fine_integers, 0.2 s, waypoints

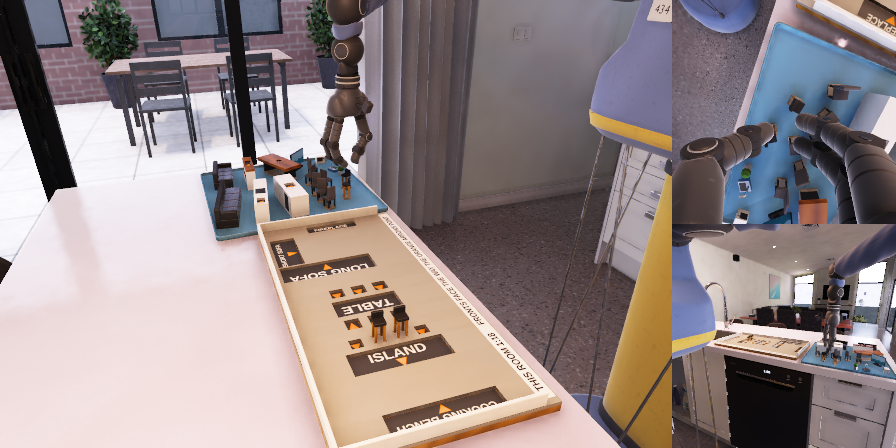R 626 -462 107, 3 2 -100, 95 31 3, 23, tips 0 -23 177, 15 22 178, -15 22 178. Base. Camera 992 678 515, -25 -86 -45, -96 29 -3
62620,-46161,10677,18371,25309,474,2311,0,-2338,17658,1517,2228,17765,-1517,2218,17804,0,0,0

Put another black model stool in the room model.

62056,-49570,9715,19562,24397,472,2301,0,-2294,17659,1517,2239,17760,-1517,2182,17796,-1,3,-2
